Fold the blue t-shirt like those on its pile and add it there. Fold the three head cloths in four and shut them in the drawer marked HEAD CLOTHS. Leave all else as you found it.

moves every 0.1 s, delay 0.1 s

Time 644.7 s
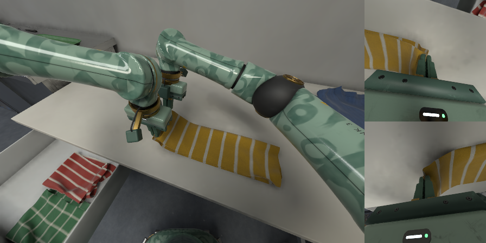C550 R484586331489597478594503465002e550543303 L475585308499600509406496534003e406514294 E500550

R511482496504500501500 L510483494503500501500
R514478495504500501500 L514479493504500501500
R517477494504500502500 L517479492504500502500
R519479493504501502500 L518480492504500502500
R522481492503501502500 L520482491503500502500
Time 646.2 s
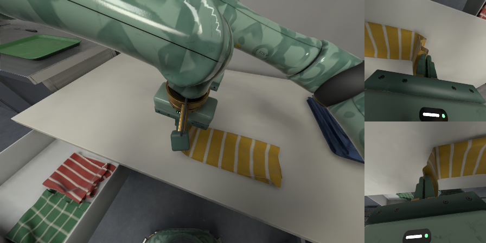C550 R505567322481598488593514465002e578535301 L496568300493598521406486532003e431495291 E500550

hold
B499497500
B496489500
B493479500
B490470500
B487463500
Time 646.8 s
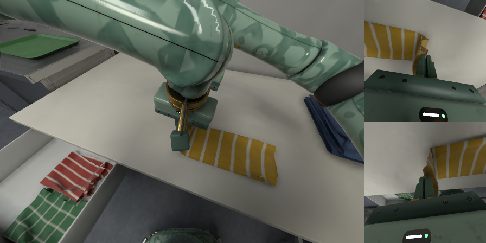C550 R505567322482598488593513465002e580535300 L496568300493598521406487533003e433495290 E500550

B484457500
B483452500
R502499500 L501499498 B482449500
B482449500
B483452501
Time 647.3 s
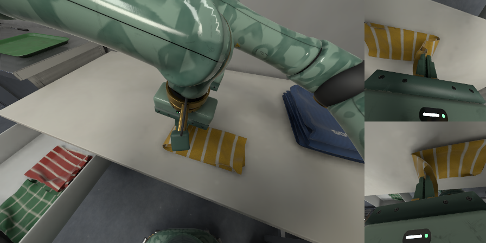C550 R505568322481598488593514465002e581535300 L496568300493598521406486532003e433495290 E500550

B484456501
B486461500
B489469499
B492478500
B496488500
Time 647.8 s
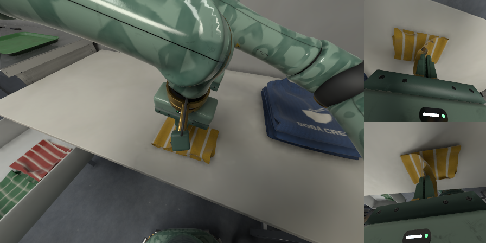C550 R504568323481598489593514465002e578535301 L496568300493598521406486532003e431495291 E500550

hold
hold
hold
hold
R500499499500500500500 L500499499500500500500
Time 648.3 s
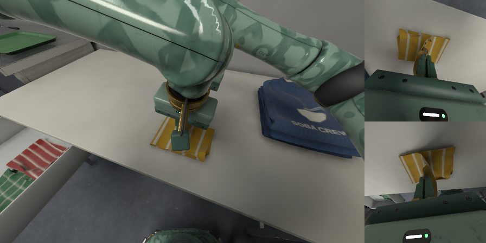C550 R505568322481598488593514465002e578535301 L496568300493598521406486532003e431495291 E500550

hold
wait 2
L500500499
hold
R499498500 L499498500
R496494501501500501500 L496493500500500501500
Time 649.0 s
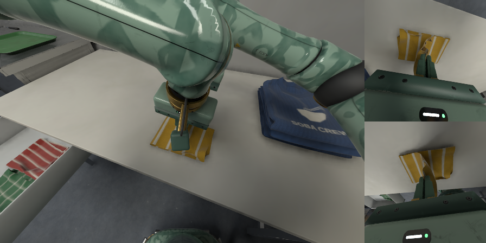C550 R504567322481598488593514465002e578535301 L496567300493598521406487532003e430495291 E500550

R492488502 L492488502
R488482503501500502500 L488483503501500502500
R484480504501501502500 L484480505501500503500
R482480505501501503500 L483479505501500503500
R481480506501500503500 L482480506501499503500
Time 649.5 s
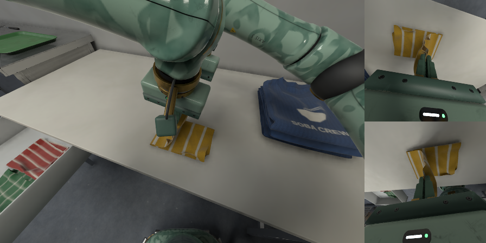C550 R498559324478597489592517465002e572529302 L490559302490597522407483532003e425491287 E500550

R481481506501500503500 L480481507501499503500
R480483506502501503500 L479483507501500503500
R478484506 L479484507501500503500
R478484507502500502500 L479485507501500503500
R478485507502500503500 L478485507501500503500
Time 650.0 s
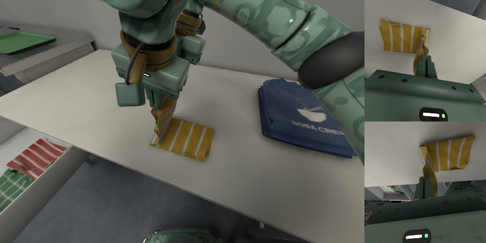C550 R487550328474596491591521465002e560524302 L479550306486596524408478532003e416488282 E500550

R477488508501500503500 L477487508501499503500
R476490508501500503500 L476490508501499503500
R476495508 L475495508
R477503508501501502500 L477502508
R480511507501501501500 L480511507500500501500
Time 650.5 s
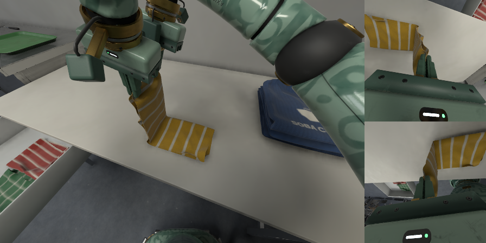C550 R474547333470595492590525465002e547522301 L466546311483595525408475531003e407489278 E500550

R487518504 L487519504e490515507
R494521502 L494521501
R498518500 L498517500
R500512499 L500512499
hold
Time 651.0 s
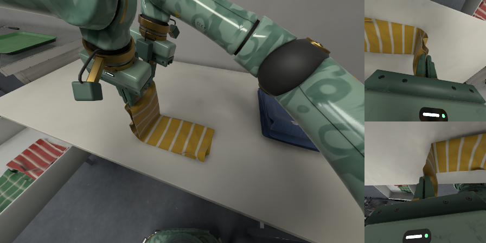C550 R470556334470595492590526465002e544528302 L462556312482595525408475531003e403495281 E500550

L500501499
hold
hold
hold
hold
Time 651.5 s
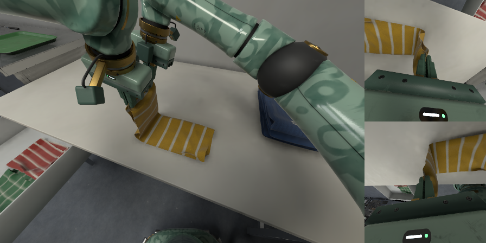C550 R470556334470595492590526465002e545528302 L462556312482595525408475531003e403495282 E500550

hold
R501499500 L501499498
hold
hold
hold
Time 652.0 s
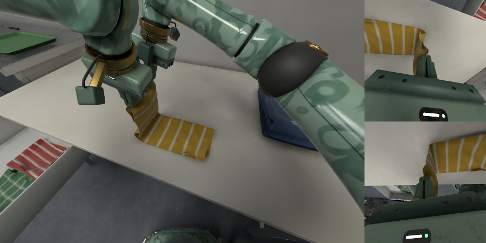C550 R471556334470595492590526465002e545528302 L463556312482595525408475531003e403495282 E500550

hold
hold
hold
hold
R505501497 L505501498500500501500
R511503495 L511503496
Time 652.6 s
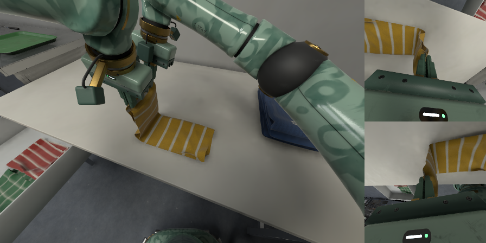C550 R471556334470595493590526465002e546528302 L463556312482595525408474531003e404494282 E500550

R518505494501500501500 L518506493
R522508492 L522508491501500501500
R524509491 L524509491
R524510491 L523510491
R523512491500500501500 L522511491500500501500
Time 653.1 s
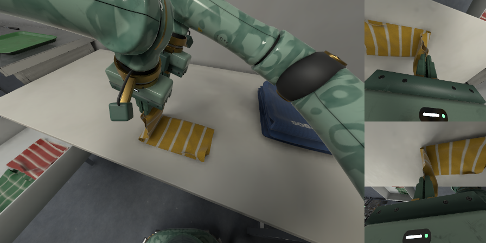C550 R482561330469595494590527465002e560533304 L474561308480595526409473530003e416492286 E500550

R522513491 L522512491
R522514491500500501500 L522514491
R521515492500500501500 L520515492501500501500
R520516493500500501500 L519517492e525508509
R519517493500500501500 L519517492500500501500
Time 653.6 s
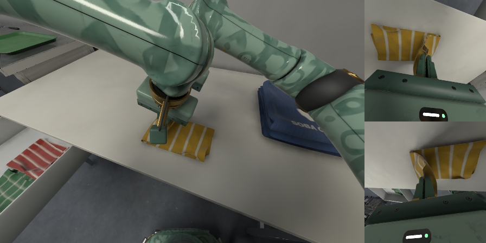C550 R494569326467594494589529465002e574541302 L485569304478594526409470530003e430494290 E500550

R519518493 L519517492500500501500
R519517492500500501500 L519517492
R519517492501500502500 L519517492501500501500
R519517493 L519517492501500501500
R519516493501500502500 L520517492501500502500
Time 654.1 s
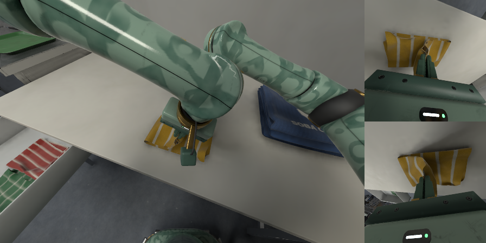C550 R504578322464593495588532465002e586550297 L496578300476593527410468530003e444498292 E500550

R519516493 L519516492501500502500
R520516493501500502500 L519516492501500502500
R519516493501500503500 L519516492501500502500
R520516493501501503500 L520515492501500502500
R520515493501501503500 L519514492501500503500
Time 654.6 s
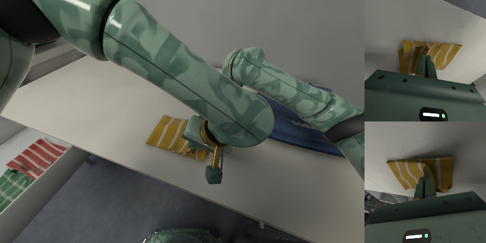C550 R514587318460592497586537465002e598558289 L506587297471591529411463529003e460502291 E500550

R516511494 L515512493
R511508495500500501500 L511508494501500502500
R505503497500500501500 L506504497
R502501499 Le501505502
hold
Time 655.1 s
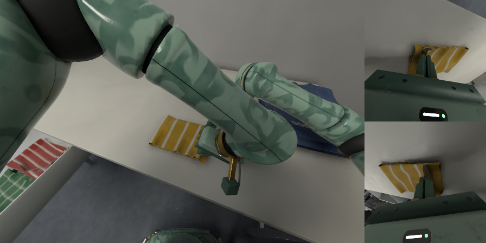C550 R519591316458591497585539466002e603562285 L511591295469590530413460528003e468506290 E500550

L499499499
hold
hold
hold
R501500499 L501501499
R504501498501500501500 L504501498
